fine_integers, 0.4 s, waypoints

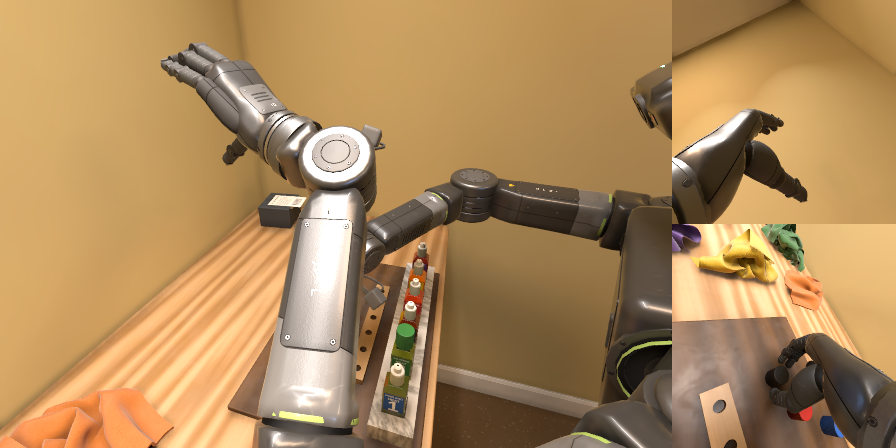R 520 213 45, 0 0 -100, 50 87 0, 41, tips 15 19 124, 24 75 125, 6 75 125, -10 40 66, -21 39 60. L 604 275 487, 94 0 -34, -34 0 -94, 96, tips 15 12 123, 21 -106 124, 4 -106 125, -13 -107 122, -28 -104 102. Camera 199 528 574, 55 -68 -49, -78 -62 -2
52027,21298,4518,-8154,-30331,65,4103,1502,1902,12395,2361,7481,12515,587,7529,12511,-960,4017,6568,-2143,3873,5955,60397,27483,48726,-14609,14601,-10226,9600,1510,1203,12308,2107,-10569,12422,400,-10623,12529,-1251,-10688,12155,-2811,-10443,10219

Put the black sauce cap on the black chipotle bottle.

51988,21374,3732,-8152,-30329,37,3184,1513,2395,12410,2360,7089,12515,597,7072,12513,-963,4009,6570,-2123,3870,5951,60389,27476,48739,-14605,14598,-10227,9600,1510,1202,12308,2107,-10566,12423,400,-10619,12530,-1251,-10691,12154,-2811,-10441,10220
